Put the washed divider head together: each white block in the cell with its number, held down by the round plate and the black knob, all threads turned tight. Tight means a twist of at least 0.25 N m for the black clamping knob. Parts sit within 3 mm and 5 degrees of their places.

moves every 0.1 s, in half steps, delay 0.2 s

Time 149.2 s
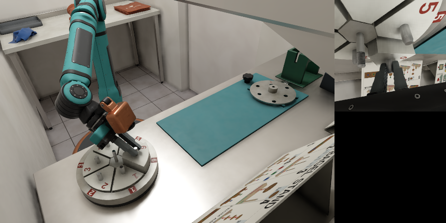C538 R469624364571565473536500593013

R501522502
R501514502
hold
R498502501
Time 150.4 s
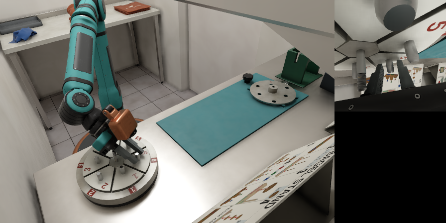C538 R469630364571565473536500593034

R501466502
R501430502
R501394504
R522380517500496500500
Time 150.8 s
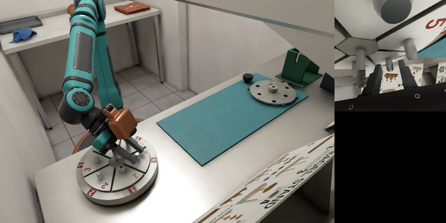C538 R469628364571565473536500593034

R554392541500488500500
R589428565500480500524
R615468582499474498500
R627496593499472498500
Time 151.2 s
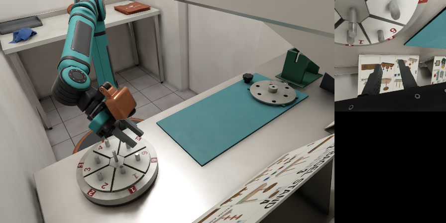C538 R472611366571565475534500594034

R632510598499470498500
R633516598500470498500
R634518598502470498500
R634518597502470498500
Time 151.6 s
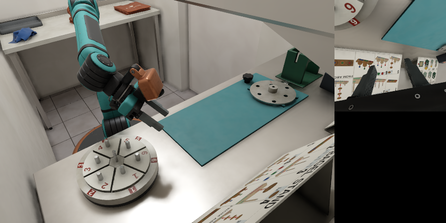C538 R492608380574566485519500598058

R634516598502468498500
R633516599500468498500
R633516599500468498500
R634518599500470498500
